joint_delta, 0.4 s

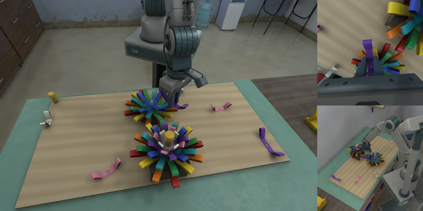R joints -23 31 9 114 -8 35 -31, 460 232 121, 0 1 -100, 93 -37 0, 17. Torso joints 592. Base. Camera 866 318 545, -64 -22 -74, -36 93 4

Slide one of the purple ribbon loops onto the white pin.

R548471458570537458558496 B500500500
